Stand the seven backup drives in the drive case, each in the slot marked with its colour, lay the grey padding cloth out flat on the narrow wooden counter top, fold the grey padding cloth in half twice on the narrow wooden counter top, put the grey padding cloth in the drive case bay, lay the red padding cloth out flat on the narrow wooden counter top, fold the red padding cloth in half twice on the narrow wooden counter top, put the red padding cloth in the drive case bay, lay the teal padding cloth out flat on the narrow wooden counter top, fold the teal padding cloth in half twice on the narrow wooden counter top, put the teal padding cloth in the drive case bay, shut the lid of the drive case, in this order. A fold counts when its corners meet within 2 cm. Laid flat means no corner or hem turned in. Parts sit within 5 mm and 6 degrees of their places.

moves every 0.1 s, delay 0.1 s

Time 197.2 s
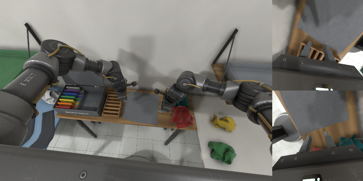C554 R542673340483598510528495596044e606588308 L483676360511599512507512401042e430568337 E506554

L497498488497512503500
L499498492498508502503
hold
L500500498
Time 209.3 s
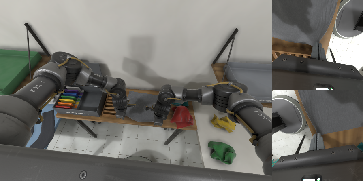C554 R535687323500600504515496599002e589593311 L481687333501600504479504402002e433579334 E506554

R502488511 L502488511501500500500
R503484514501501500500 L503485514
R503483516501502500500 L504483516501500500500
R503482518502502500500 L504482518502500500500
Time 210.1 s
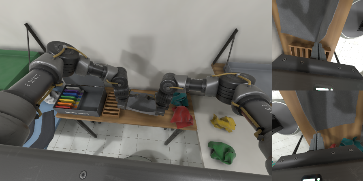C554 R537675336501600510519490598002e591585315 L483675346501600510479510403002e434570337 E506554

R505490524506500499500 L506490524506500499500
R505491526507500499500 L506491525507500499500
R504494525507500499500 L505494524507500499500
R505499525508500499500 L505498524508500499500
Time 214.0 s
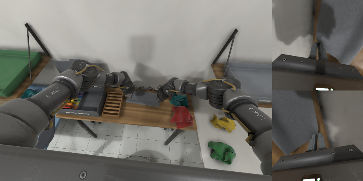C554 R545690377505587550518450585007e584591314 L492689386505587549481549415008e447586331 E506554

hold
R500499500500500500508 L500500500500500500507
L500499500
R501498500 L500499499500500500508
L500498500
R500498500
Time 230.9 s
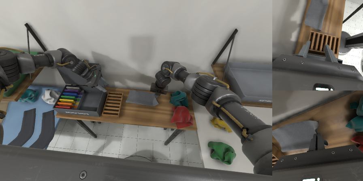C554 R537682369496600507598506480002e570590316 L453655369557582495490500400050e387565323 E506554

R488485502503500499500
R487486502503500499500
R485487502503500498500
R484489503
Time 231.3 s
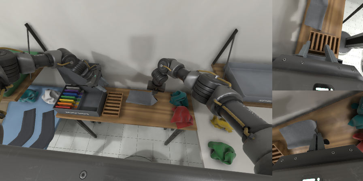C554 R532676370497599511598505480002e570589317 L453655369557582495490500400050e387565323 E506554

R483490503502500498500
R483490503503500498500
R482491502
R483491502502500499500
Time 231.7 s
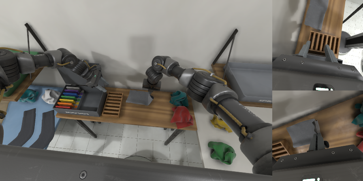C554 R524671371500599515598503480002e564586318 L453655369557582495490500400050e388565323 E506554

R485492502502500499500
R488493502502500499500
R492495502
hold
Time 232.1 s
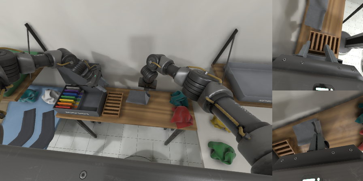C554 R519668372501599517598502480002e560585318 L453655369557582495490500400050e387565323 E506554

R499499500
hold
R500500500
hold
hold
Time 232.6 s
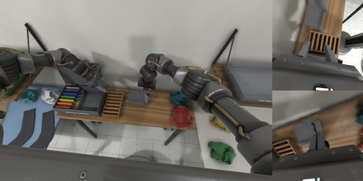C554 R519668372501599517598502480002e559584319 L453655369557582495490500400050e387565323 E506554

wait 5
R500499500e502504501 Le499501501
Re503506502 Le498503500
Re504508503 Le497505500
Re504508503 L500498500e496505499
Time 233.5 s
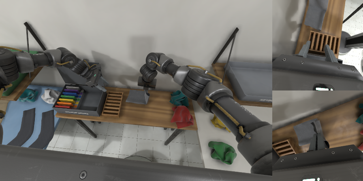C554 R519666372501599517598502480002e560584319 L453654369557582495490500401050e387564323 E506554

Re504510503 Le495507499
Re504510504 Le495508499
Re503510504 Le496509499
Re503510504 Le496509499
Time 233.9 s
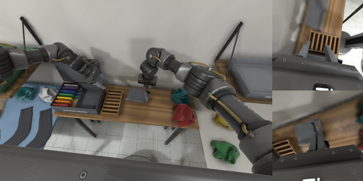C554 R519658372501599517598502480002e562581321 L453645369557582495490500400050e384560322 E506554

Re502510504 Le496509499
Re503505505 Le496510499
Re503500506 L500500500e497509499
Re503498506 Le498509499
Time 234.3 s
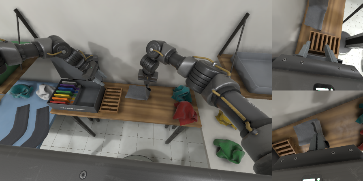C554 R519650372501599517598502480002e563575322 L453637369557582495490500400050e383555322 E506554

R500500499e503499505 Le498508499
Re502499504 L501500500e499506500
L500501499e499503500
R501500500e500499501 Le500501500
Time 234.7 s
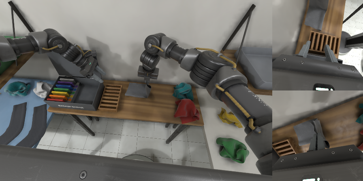C554 R519644372501599517598502480002e564569324 L453631369557582495490500400050e382551321 E506555

R500501500e500500501
hold
hold
hold
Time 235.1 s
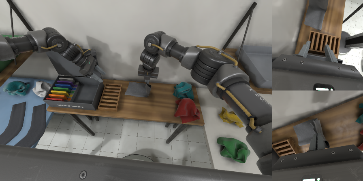C554 R519643372502599517598502480002e564567324 L453630369557582495490500400050e382551321 E506555

hold
R497501500500500501500
R493502501500500503500e499499500
R488504502499501506500e499499500
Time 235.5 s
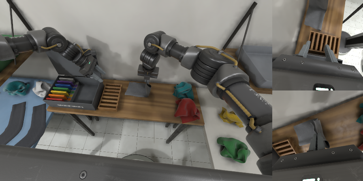C554 R518643372501599517598503480002e564567324 L453630369557582495490500400050e382551321 E506555

R483506503499501508500e498500500
R480507503499500509500
R479507504499500510500
R478507504498500510500
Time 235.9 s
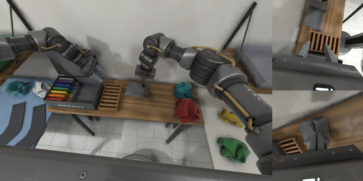C554 R510646374489598515597514479002e562568324 L453630369557582495490500400050e382551321 E506554

R479508504498500510500
R480508503499500508500
R482510503499500507500
R483511502499500505500
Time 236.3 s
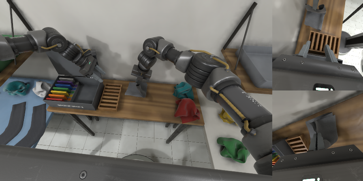C554 R502649375477597512594525479002e557571323 L453630369557582495490500400050e382551321 E506554

R485512502500500504500
R486512502500500504500
R486512503500500504500
R486512503499500503500
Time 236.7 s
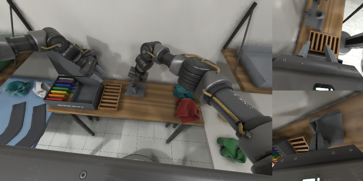C554 R497654376472595512593530478002e553573322 L453630369557582495490500400050e382551321 E506554

R486512502499500503500
R486512502500500503500
R487512502500500503500
R490509502
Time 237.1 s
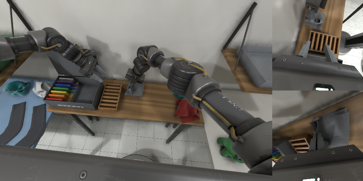C554 R491659377468594510592534478002e543574319 L453630369557582495490500400050e382551321 E506554

R493505502500500501500
hold
hold
hold
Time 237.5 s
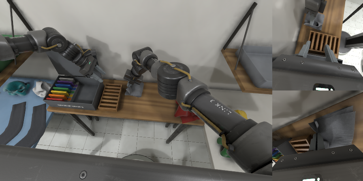C554 R489661377467594510591535478002e532574316 L453630369557582495490500400050e382551321 E506554

hold
hold
hold
Re505500502
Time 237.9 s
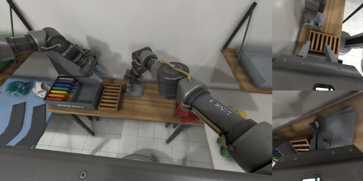C554 R488661377467594510591535478002e532574316 L453630369557582495490500400050e382551321 E506554

R500501499
R499503499
R498504499e502501501
R498503499e504501501
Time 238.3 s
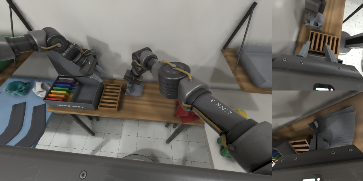C554 R488662377467594510591535478002e533575316 L453630369557582495490500400050e381551321 E506554

R500502499e504501501
Re502501500
hold
hold
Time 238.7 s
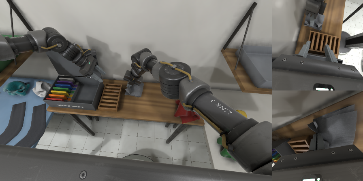C554 R488663377467594510591535478002e534575316 L453630369557582495490500400050e382551321 E506554

hold
R500500500500500500510
R500500500500500500507e503499502
hold
hold
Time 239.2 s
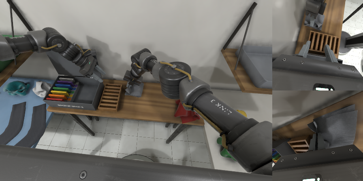C554 R488663377467594510591535478009e534575316 L453630369557582495490500400050e382551321 E506554

R500499500500500500507
hold
R500498500
hold
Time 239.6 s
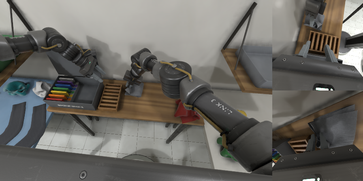C554 R488662377467594510591535478015e535575317 L453630369557582495490500400050e382551321 E506554

hold
hold
R500499499
R500497499
R500495500
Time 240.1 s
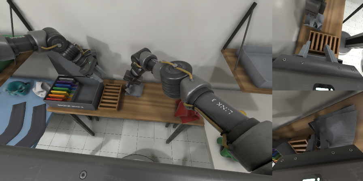C554 R488662377467594510591535478015e536574317 L453630369557582495490500400050e382551321 E506554

R500492500
R500489500
R500486500
R502484499
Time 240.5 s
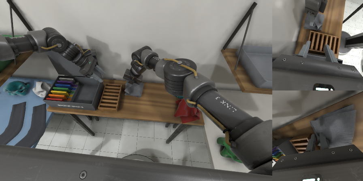C554 R488659377467594510591535478015e538573318 L453630369557582495490500400050e382551321 E506554

R506482497
R510480497
R513478496
R515478495500499500503
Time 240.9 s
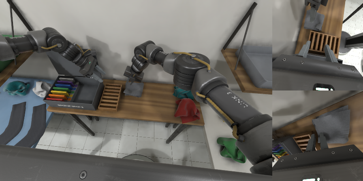C554 R490652376467594510591534478015e548569322 L453630369557582495490500400050e382551321 E506554

R517479493501497500500
R520483492502494500504
R523488490503490499500
R526492488504487498500
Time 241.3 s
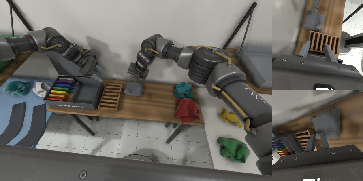C554 R497643374467594511592535483019e562565324 L453630369557582495490500400050e382551321 E506554

R528494487505485498500e537492500
R529495487506484498504
R529495487506484498500
R528495487505484498500
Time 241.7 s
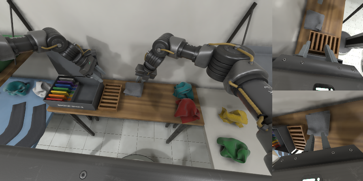C554 R508641369467594511594532504023e577563324 L453630369557582495490500400050e382551321 E506554

R528495487505484498500
R529495487506483498504
R529495487506484498500
R529495487506484498500
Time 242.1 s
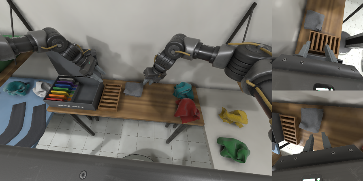C554 R519639364467594512592528528027e591561322 L453630369557582495490500400050e382551321 E506554

R528495487505484498500e530490490
R528495488505484498500e528490490
R527495488505485498500e527491489
R522497489504487499503
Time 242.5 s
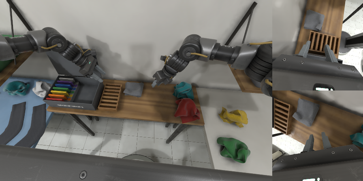C554 R531636358467594512583522551027e604557318 L453630369557582495490500400050e382551321 E506555

R517498492503491499500
R510498496502495499500
L500500500
R500500500500499500500
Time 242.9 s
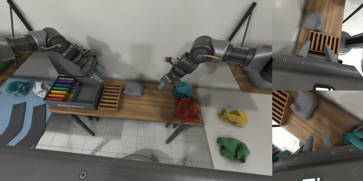C554 R538635355467594512576518563030e611556315 L453630369557582495490500400050e381551321 E506554

hold
hold
hold
hold
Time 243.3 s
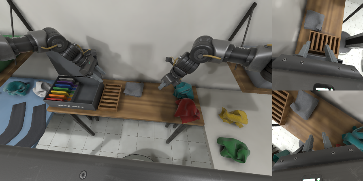C554 R539635355467594512575518563030e611556315 L453630369557582495490500400050e382551321 E506554

hold
L502500501499498501504
L504501501498495501507
L508503502497491501500
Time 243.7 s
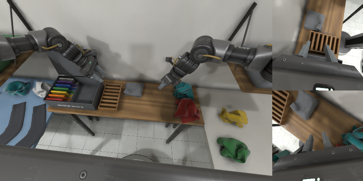C554 R538635355467594512575518563030e611556315 L453630369557582495492499400050e382551321 E506554

L510504503495487502508
L512504503494485502500
L513505503494484503503
L513505504495484503500
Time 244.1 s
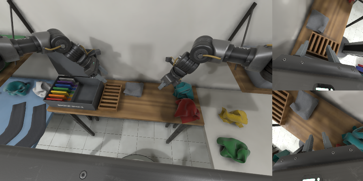C554 R538635355467594512575518563030e611556315 L457632370555583499510492401063e383553322 E506554

L513505504495484503504
L512505504495483502500
L513504503495484502503
L512504503494484503500
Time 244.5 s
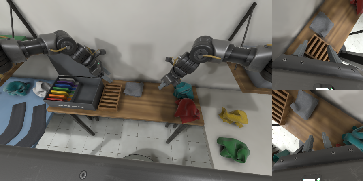C554 R538635355467594512575518563030e611556315 L462634372552586506533486407070e386556324 E506554

L512504504494484503503
L513505504495484503500
L513505503495484503504e513501507
L513505503495484502500e514500508
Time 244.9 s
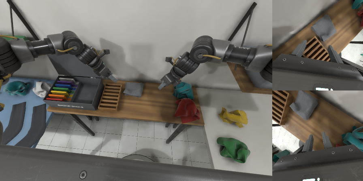C554 R538636355467594512575518563030e611556315 L468636373546588510554481418077e390558326 E506554

L512504504494484502503e515503507
L512504503494483503500e516504507
L512505503495483503503e516503507
L512506502495484503500
